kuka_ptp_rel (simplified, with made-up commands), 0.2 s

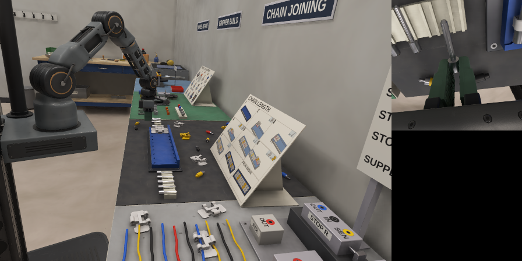R joints -23 42 101 0 37 43, 492 183 58, 1 0 -100, -35 -94 0, 10. Torso joints 581. Base. Camera 7 -1018 456, 52 79 -33, 85 -52 8

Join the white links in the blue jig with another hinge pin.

PTP_REL {A1 2.59, A2 -5.31, A3 10.03, A4 -0.04, A5 -4.69, A6 -2.55}
GRIP(0.5)
